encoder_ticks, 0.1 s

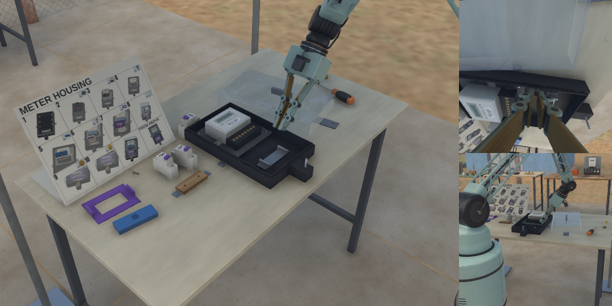R joints 20 53 95 41 54 -141, 813 -100 73, 0 57 -82, -100 0 0, 8. Torso joints 158. Camera 82 963 966, 52 -58 -62, -74 -67 0
2281,2648,3126,2516,2662,439,8,158

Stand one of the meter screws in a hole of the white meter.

2263,2627,3143,2475,2612,481,6,158
